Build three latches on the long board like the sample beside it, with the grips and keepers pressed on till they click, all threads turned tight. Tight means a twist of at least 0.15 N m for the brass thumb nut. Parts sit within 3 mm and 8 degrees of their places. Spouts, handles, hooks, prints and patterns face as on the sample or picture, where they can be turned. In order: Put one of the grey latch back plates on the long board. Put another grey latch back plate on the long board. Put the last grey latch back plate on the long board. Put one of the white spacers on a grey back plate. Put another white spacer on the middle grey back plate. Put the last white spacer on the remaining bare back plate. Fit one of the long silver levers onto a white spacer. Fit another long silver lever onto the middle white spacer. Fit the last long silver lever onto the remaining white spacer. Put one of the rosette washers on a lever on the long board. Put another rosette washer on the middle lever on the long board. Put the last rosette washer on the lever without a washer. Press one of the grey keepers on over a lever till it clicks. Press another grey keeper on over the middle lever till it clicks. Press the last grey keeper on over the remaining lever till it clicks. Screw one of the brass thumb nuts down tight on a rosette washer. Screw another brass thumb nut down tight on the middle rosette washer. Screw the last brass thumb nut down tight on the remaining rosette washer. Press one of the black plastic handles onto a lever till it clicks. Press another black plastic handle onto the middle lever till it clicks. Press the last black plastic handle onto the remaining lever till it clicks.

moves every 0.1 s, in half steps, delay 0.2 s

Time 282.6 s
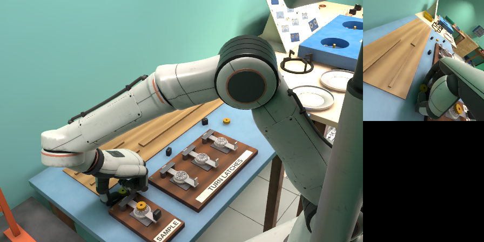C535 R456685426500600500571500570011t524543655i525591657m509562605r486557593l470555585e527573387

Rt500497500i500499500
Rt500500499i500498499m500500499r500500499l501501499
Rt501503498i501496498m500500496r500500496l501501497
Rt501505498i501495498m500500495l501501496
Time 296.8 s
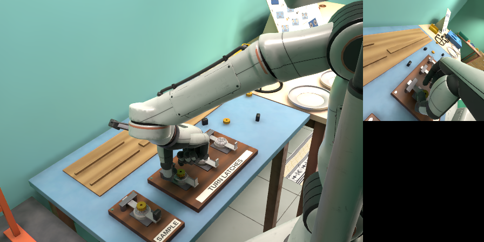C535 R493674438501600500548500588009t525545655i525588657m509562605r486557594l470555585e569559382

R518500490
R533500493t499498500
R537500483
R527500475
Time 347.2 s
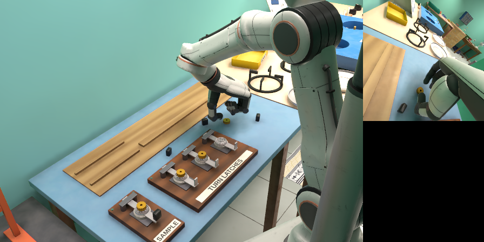C535 R533679506499600499587501549017t524539654i524593656m509562606r486557594l470555584e557566409

hold
hold
hold
hold
hold
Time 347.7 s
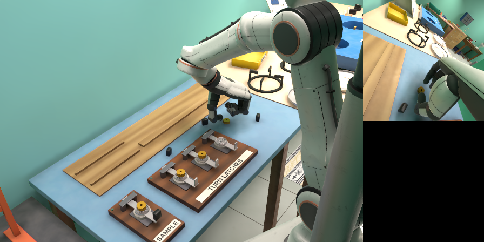C535 R533680506500600500587500550017t524539654i524593656m509562606r486557594l470555584e557566409

hold
R502500498
R501502496
R501506496502502500500
R502508498
R502508498500500500500
R502508500
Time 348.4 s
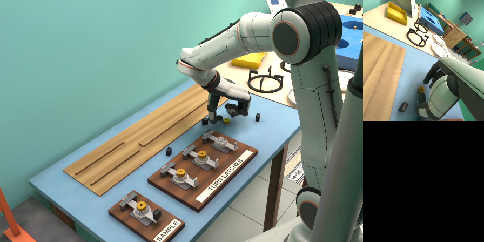C535 R533681505500600501587500549017t524539654i524593656m509562606r486557594l470555584e556566409

R502508500
R502508498
R502506498
R500506500
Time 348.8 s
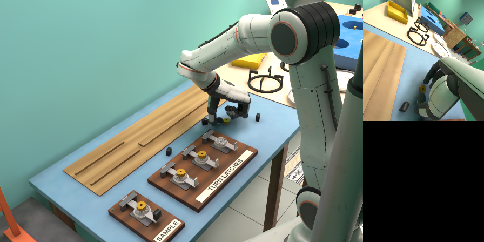C535 R533683505500600500587500549017t524539654i524593656m509562606r486557594l470555584e556566410

R500506500
R502506500
R502504498
R502502498
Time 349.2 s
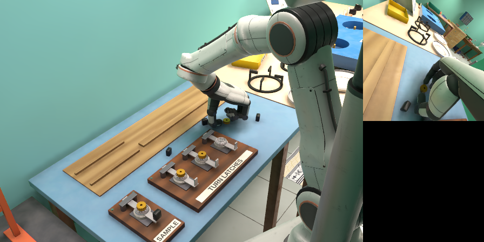C535 R533685505500600500587500549017t524539654i524593656m509562606r486557594l470555584e555567411

hold
R502498500i500501501
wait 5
Rt500501500
Rt500505500i500495500
R502500498
Ri500495500
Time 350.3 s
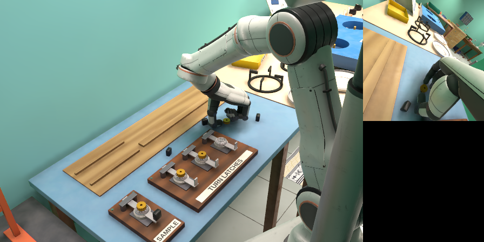C535 R533685505500600500587500549017t524539654i524594656m509562606r486557594l470555584e555567411

Rt500502500i501495500
Ri501495500
Rt500502500i500495500
Rt500500499i500499499m500500499
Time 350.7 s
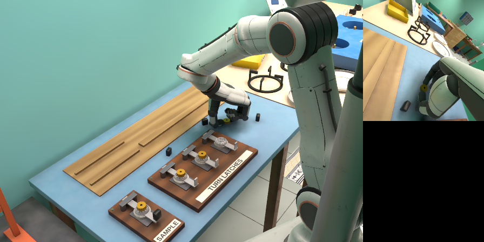C535 R533685505500600500587500549009t524544654i525588656m509562606r486557594l470555584e555567411

Rt500502498i500498498m500500497r500501497l500501498
Rt501505498i501496498m500499495r500500496l501500496
Rm500500495r500500496l501501496
Rt501505499i501495499m500500495r500500496l501501496
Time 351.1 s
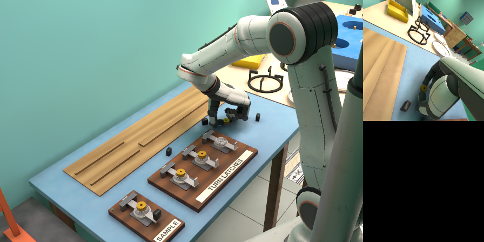C535 R533685505500600500587500549008t524544654i525586656m509562604r486557593l470556584e555567411

Rt500505499m500500495r500500496l501501497
Ri501494498m500500496r500500496l500501497
Rt500506498m500500496r499501496l500501497
Rm500500496r499501496l500501497
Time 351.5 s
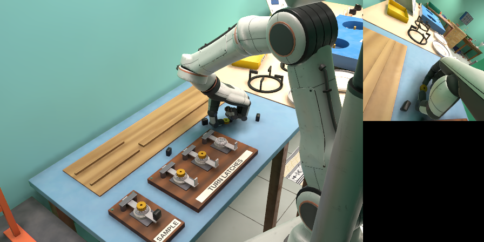C535 R533685505500600500587500549007t525546654i526585656m509561597r486557587l470557578e555567411

R500496500m500500496r500501496l500501497
R502490500
R501472494500496500500m500502498r500502498l500501498
R499452488500488500500
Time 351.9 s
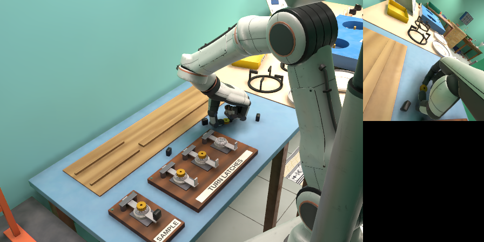C535 R533685505500600500587500549006t524546654i526585656m509561592r486558582l470558574e555567411

R495440468500480500500
R492440444500472500500m500501499r499502498
R488452427500468500500
R486470419498466500500
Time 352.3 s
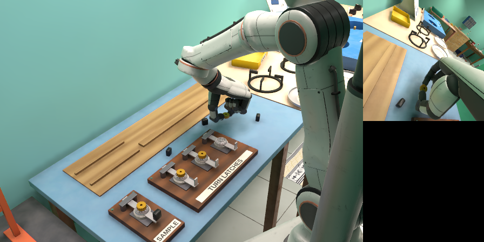C535 R532677502500600500583500556007t524546654i526585656m509563590r486560581l469559573e559563404

R486486417498466500500
R486494417498466500500
R485500423498468500500
R488506435498474500500
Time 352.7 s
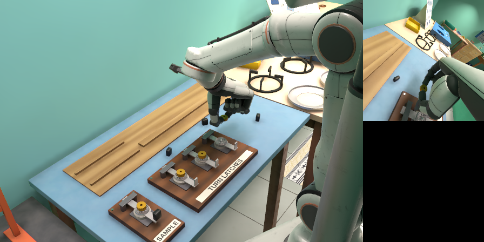C535 R529669486500600501566499575008t524546654i526585656m509564589r486561579l469559572e570559386

R492510455498480500500
R496514474498488500500
R499510488
R499504496498498500500
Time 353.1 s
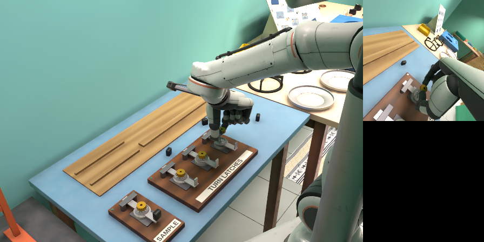C535 R526670472501600501550499587008t524546654i526585656m509564589r486561579l469559572e580559376

hold
hold
hold
R502502500
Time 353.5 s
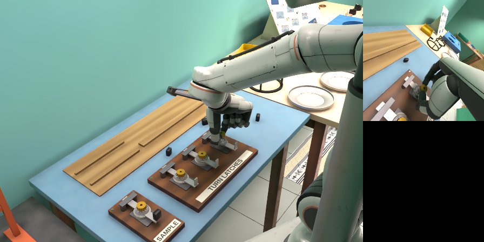C535 R526672470501600500547499588008t524546654i526585656m509564589r486561579l469559572e580559375

R502506502
R502508502
hold
R502502500
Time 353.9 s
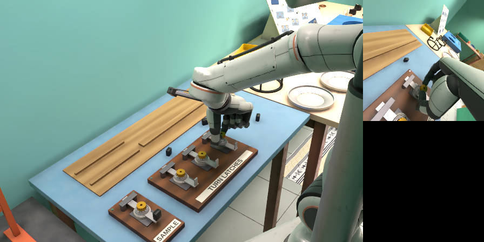C535 R526673470501600500547500588008t524546654i526585656m509564589r486561579l469559572e580559375

R502502500
R502504500
R500504500
R500504500
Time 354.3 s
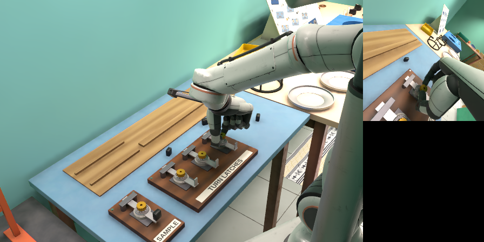C535 R526674470500600500547500588008t524546654i526585656m509564589r486561579l469559572e580559376

R500504500
R502504500
R502506500
R502508500
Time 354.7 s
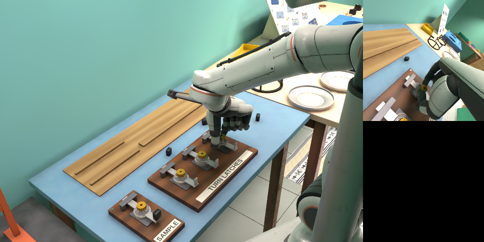C535 R526675470500600500547500588008t524546654i526585656m509564589r486561579l469559572e579559376

R502508500
R502498500
hold
hold
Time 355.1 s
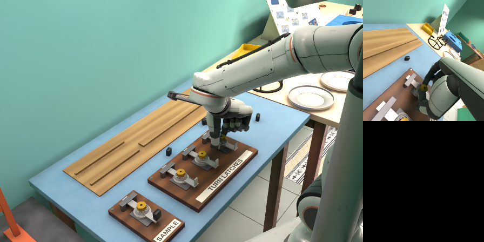C535 R526675470500600500547500588007t524546654i526585656m509564589r486561579l469559572e579559377

hold
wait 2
R502500500500516500500
R502502500500532500500
R500502498500536500500
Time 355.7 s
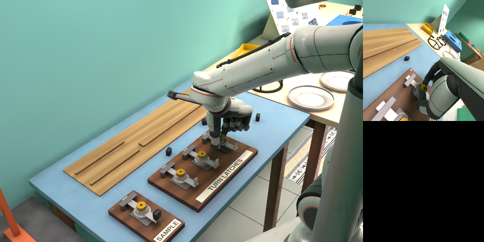C535 R526675470501600500547500588008t524546654i526585656m509564589r486561579l469559572e579559376

R502500498498536500500t501506499
R502500498498536500500
R500502498500538500500
R500502498500536500500
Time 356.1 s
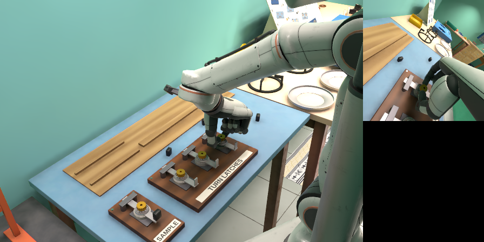C535 R526675470500600500568500573008t525546654i526585656m509564589r486561579l469559572e573559382

R500500498498528500500t501504498i500496498
R500494490498502500500t500501500i500498500
R498486482500478500500t500499500i501500500
R503488475500466500500t499498500i500500499
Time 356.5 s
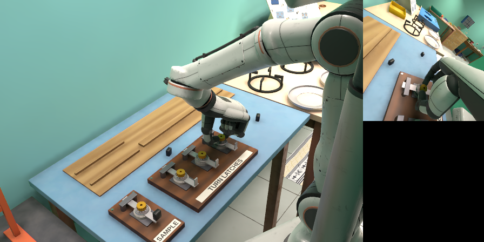C535 R526675470500600500584500554008t525546654i525585656m509564589r486561579l469559572e567559387

R507492478500464500500
R521494503500462500500
R531496530500462502500
R515500529500464502500t500501500m500499503r500499502l500499502
